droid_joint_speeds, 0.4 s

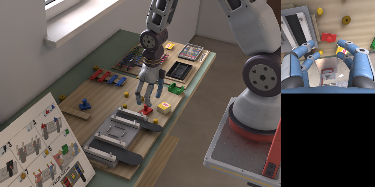R joints 13 36 132 -10 12 93, 645 -102 92, 0 -4 -100, -12 -99 4, 56, tips 18 -41 147, 18 31 147, -18 32 147, -18 -30 147. Torso joints 462. Camera 245 1003 899, 30 -77 -56, -91 -40 6

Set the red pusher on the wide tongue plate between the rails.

[0.07, 0.03, 0.01, 0.37, -0.03, -0.12, 0.75, 0.000, 0.034, 0.000, 0.000, -0.011, 0.000, 0.000, -0.014, 0.000, 0.000, 0.007, 0.000, 0.000]
